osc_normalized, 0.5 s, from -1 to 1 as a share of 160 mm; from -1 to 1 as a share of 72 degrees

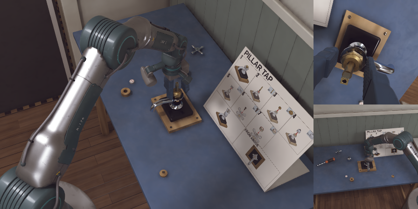R 666 144 939, 0 0 -100, -97 25 0, 52. Base. Camera -28 -489 2000, 45 46 -77, 71 -71 -1

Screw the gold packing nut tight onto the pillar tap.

[0.035, -0.125, 0.000, 0.007, -0.001, 0.706, -0.16, 0.000, 0.000, 0.000]
